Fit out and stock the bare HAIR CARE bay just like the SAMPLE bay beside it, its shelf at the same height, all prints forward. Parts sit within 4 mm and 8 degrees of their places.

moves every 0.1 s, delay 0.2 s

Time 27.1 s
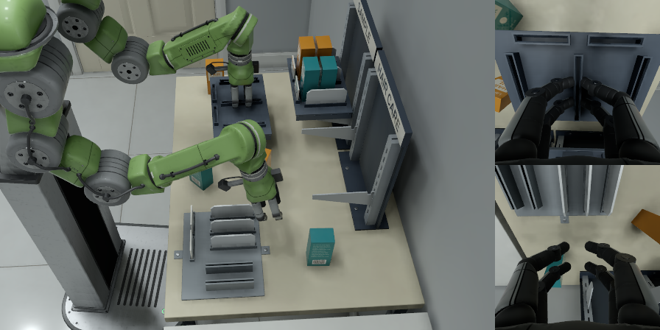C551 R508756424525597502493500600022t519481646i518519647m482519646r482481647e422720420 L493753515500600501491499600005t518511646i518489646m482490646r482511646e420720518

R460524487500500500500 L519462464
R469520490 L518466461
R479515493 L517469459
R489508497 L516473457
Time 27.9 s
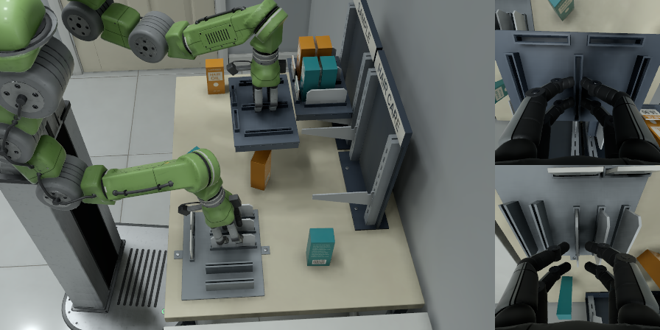C551 R487769417526597502493500600022t519481646i518519647m482519646r482481647e396724420 L509728482500600501492499600005t518511646i518489646m482490646r482511646e442693507

L532502462e533486478
L538510471499501499500e535491480
Re502502500 L543515479e537495483
Re501499500 L545520488e537499487
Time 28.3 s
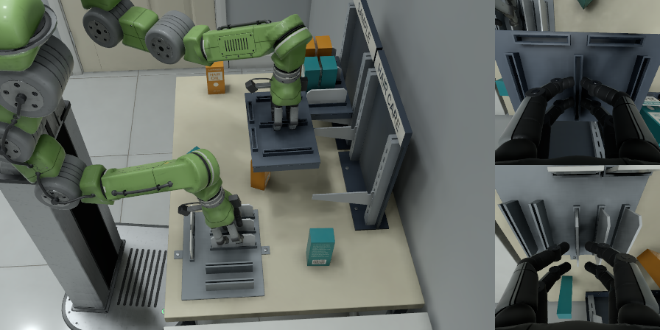C551 R487769417526597502494500600022t519481646i518519647m482519646r482481647e395724420 L522728466499600501492499600005t518511646i518489646m482489646r482511646e455686497

Re501497500 L546522495e537498490
L544522499499501498500
L540519502
L532514503
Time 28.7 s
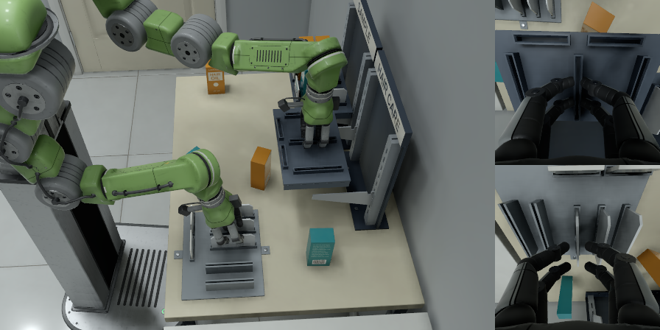C551 R487769417526597502493499600022t519481646i518519647m482519646r482481647e395723420 L539737462499600501493499600005t518510646i518489646m482489646r482511646e467685493

L521509503
L511504503
hold
hold
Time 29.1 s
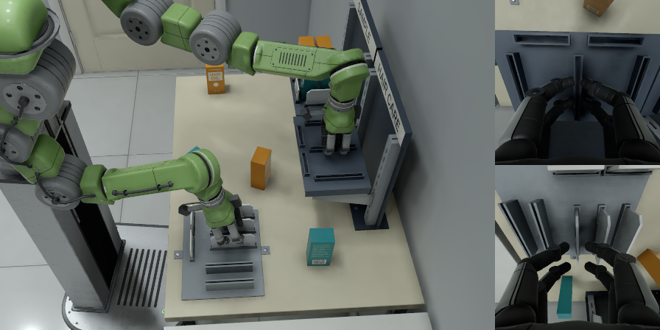C551 R487769417526597502493499600022t519481646i518519647m482519646r482481647e395723420 L550743462500600501494499600005t518511646i518489646m482489646r482511646e478681491

hold
hold
hold
hold
hold
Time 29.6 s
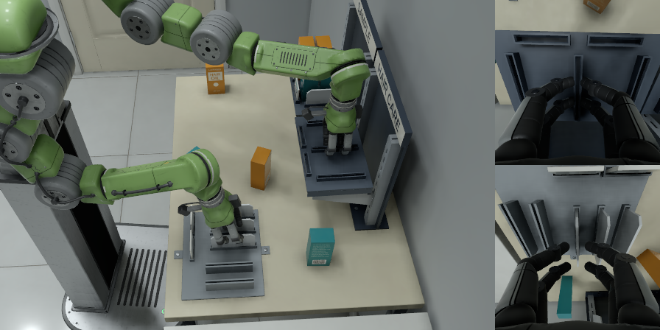C551 R487769417526597502493499600022t519481646i518519647m482519646r482481647e395723420 L551743463501600500494500600005t518511646i518489646m482489646r482511646e478681491

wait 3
L498497501
L497497502
hold
L498497501
hold
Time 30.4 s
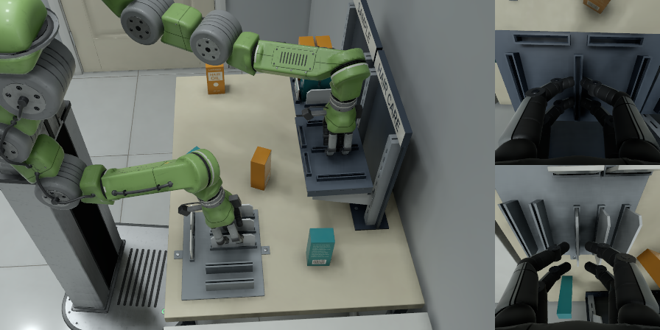C551 R487769417526597502493499600022t519481646i518519647m482519646r482481647e395723420 L551743463501600500494500600005t518511646i518489646m482489646r482511646e478682492

hold
L501500501500500501500
L504503502499501501500
L504506502
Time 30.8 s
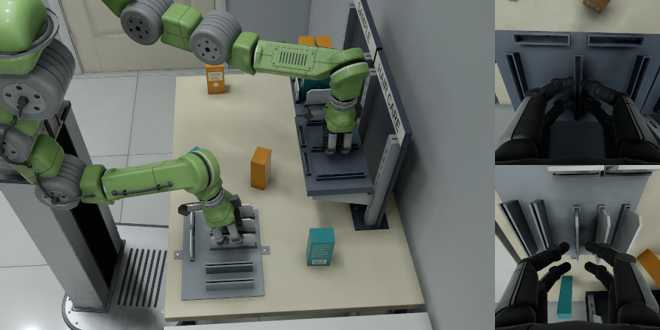C551 R487769417526597502493499600022t519481646i518519647m482519646r482481647e395723420 L551743463501600500494500600005t518511646i518489646m482489646r482511646e478682491

L502508502
L500509501
L499509501
L499508501500500500500
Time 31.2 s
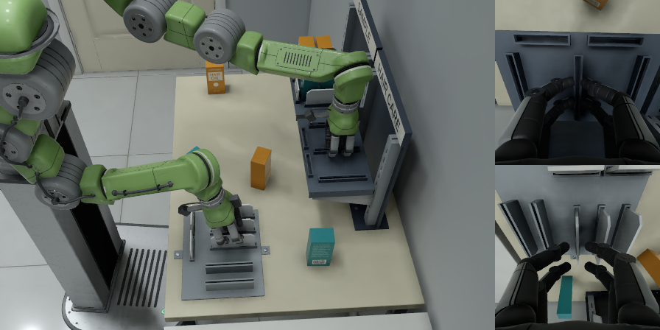C551 R487769417526597502493499600022t519481646i518519647m482519646r482481647e395723420 L553747463500600500495500600005t518511646i518489646m482489646r482511646e480681491

L499506501
L498503501
L498500501
hold
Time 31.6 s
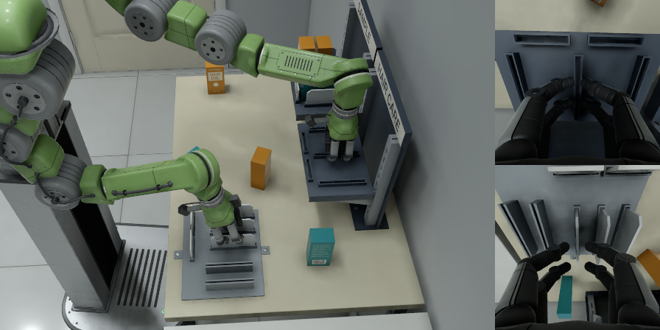C551 R487769417526597502493499600022t519481646i518519647m482519646r482481647e395723420 L553751463499600500495500600005t518511646i518489646m482490646r482511646e481682491

hold
hold
hold
R499508501t500502500i500497500m500498500r500503500 L498499500t500476487i500535478m500535478r500466479
R499516501499501500500t500504500i500494500m500496500r500505500 Lt500492497i500513495m500513495r500487495
